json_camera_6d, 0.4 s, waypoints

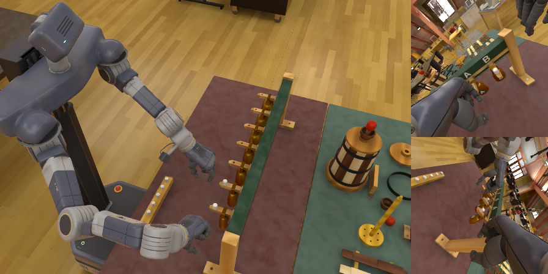R -24 304 1003, 31 71 63, 33 -71 63, 18, tips 15 24 125, 15 70 125, 6 43 74, -10 40 66, -22 39 60. L -10 137 1186, 0 67 74, -93 -27 24, 15, tips 15 -25 124, 15 -68 125, 6 -43 74, -10 -40 66, -21 -40 59. Base. Camera 1256, 0 -66 -75
{"right": {"position": [-0.024, 0.304, 1.003], "rotation": [-0.892, -0.008, 0.453, 0.326, -0.706, 0.629], "gripper": 0.018, "thumb": [0.015, 0.024, 0.125], "index": [0.015, 0.070, 0.125], "middle": [0.006, 0.043, 0.074], "ring": [-0.010, 0.040, 0.066], "little": [-0.022, 0.039, 0.060]}, "left": {"position": [-0.010, 0.137, 1.186], "rotation": [-0.360, 0.694, -0.623, -0.933, -0.267, 0.241], "gripper": 0.015, "thumb": [0.015, -0.025, 0.124], "index": [0.015, -0.068, 0.125], "middle": [0.006, -0.043, 0.074], "ring": [-0.010, -0.040, 0.066], "little": [-0.021, -0.040, 0.059]}, "base": [0.000, 0.000, 0.000]}

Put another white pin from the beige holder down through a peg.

{"right": {"position": [-0.023, 0.304, 1.003], "rotation": [-0.892, -0.007, 0.453, 0.326, -0.705, 0.630], "gripper": 0.018, "thumb": [0.016, 0.023, 0.125], "index": [0.015, 0.070, 0.125], "middle": [0.006, 0.044, 0.074], "ring": [-0.010, 0.040, 0.065], "little": [-0.021, 0.039, 0.059]}, "left": {"position": [-0.127, 0.200, 1.254], "rotation": [-0.359, 0.696, -0.622, -0.933, -0.270, 0.237], "gripper": 0.015, "thumb": [0.015, -0.025, 0.124], "index": [0.015, -0.068, 0.125], "middle": [0.006, -0.043, 0.074], "ring": [-0.010, -0.040, 0.066], "little": [-0.021, -0.040, 0.059]}, "base": [0.000, 0.000, 0.000]}
